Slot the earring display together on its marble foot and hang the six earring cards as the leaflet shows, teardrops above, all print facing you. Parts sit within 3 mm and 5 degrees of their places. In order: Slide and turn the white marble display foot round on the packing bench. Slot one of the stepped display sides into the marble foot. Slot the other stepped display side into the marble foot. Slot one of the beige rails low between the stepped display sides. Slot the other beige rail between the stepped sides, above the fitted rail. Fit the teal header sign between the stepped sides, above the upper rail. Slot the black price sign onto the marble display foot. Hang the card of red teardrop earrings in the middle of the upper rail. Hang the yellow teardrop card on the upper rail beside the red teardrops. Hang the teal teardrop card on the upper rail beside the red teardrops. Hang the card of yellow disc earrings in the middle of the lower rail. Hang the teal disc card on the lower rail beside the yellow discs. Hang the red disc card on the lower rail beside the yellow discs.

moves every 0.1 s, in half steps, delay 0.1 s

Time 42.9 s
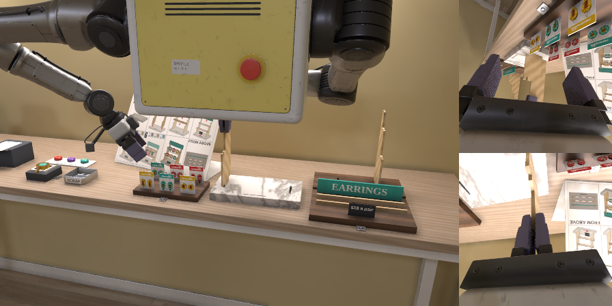C519 R497581537504599516402500522006e574541511 L436591514556582514477500597094e352504478

hold
hold
R500508500
R500514500
R500516500
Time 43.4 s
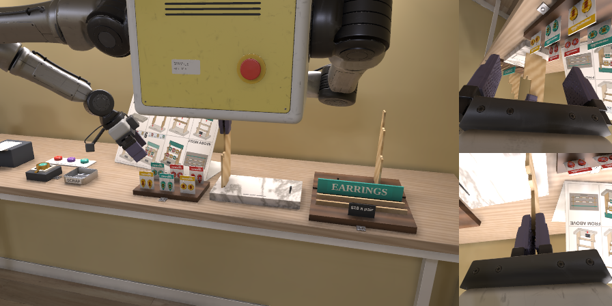C519 R497582537504599516402500522006e574541511 L436591515556582514477500597094e352504478

R500512502500500500514
hold
hold
hold
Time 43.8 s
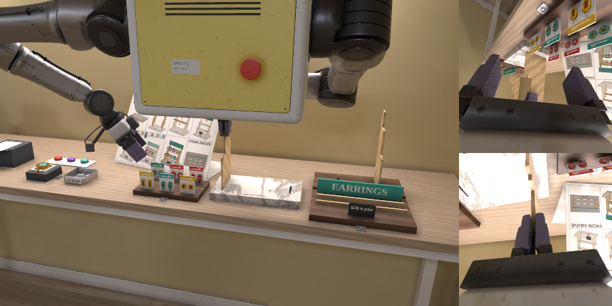C519 R496584537504599516402500522006e574542510 L436591515556582514477500597094e352504478

hold
hold
R500496498
R499478492
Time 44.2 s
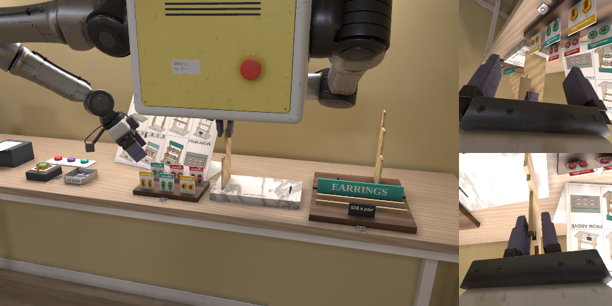C519 R497584537504599516402500522020e574543510 L436591514556582514477500597094e352504478

R501458488
R519444485
R545444485
R575456488
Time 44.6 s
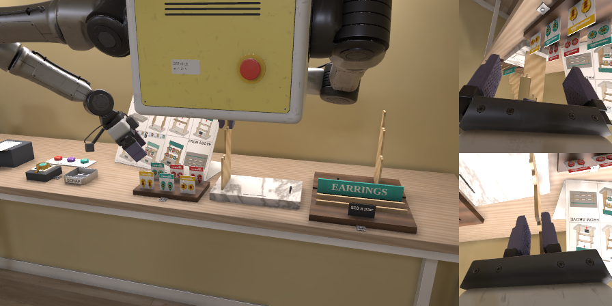C519 R498577535503599516402500522020e576540511 L435591515556582514477500597094e352504478

R597470492500502498504e590478479
R609482494e601478470
R611488497
R610492499
